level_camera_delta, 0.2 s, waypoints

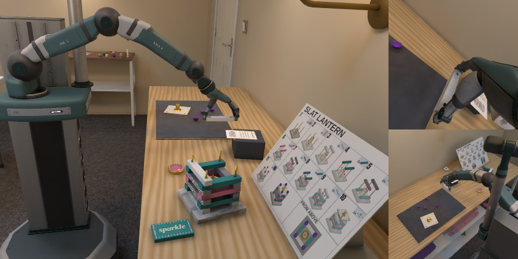R 133 452 1205, 3 100 3, 100 -3 8, 96, tips 15 -20 119, 21 112 121, 4 111 122. Base. Camera 545, 2 39 92, 100 -5 0

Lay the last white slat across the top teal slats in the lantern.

R477490462507515499500t500507502i499490503m500496501 B500500500
